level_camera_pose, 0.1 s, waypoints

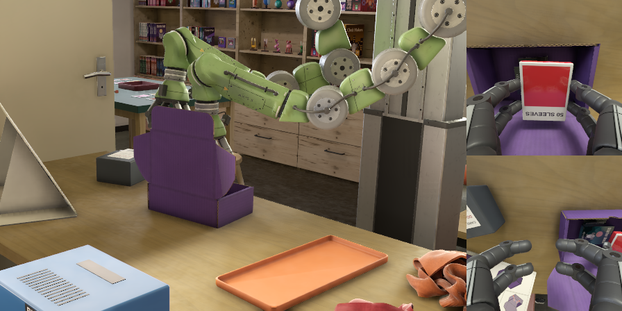R -175 352 1665, -12 98 -17, 82 0 -57, 30, tips 18 -23 130, 18 23 130, -18 23 131, -18 -23 130. L -57 412 1506, 2 100 -1, 79 -2 -61, 67, tips 18 43 147, 18 -40 146, -18 -40 146, -18 42 146. Base. Camera 1283, 1 24 97, 100 -2 0
R456588666488598483582500443030t500500500i500500500m500500500r500500500 L486603627502600499579498439067t500500500i500500500m500500500r500500500 B500500500

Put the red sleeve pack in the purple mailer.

R456588666488598483582500443031r500499500 L483603628500600500581500441052t500491499i500517498m500517498r500481498 B500501500
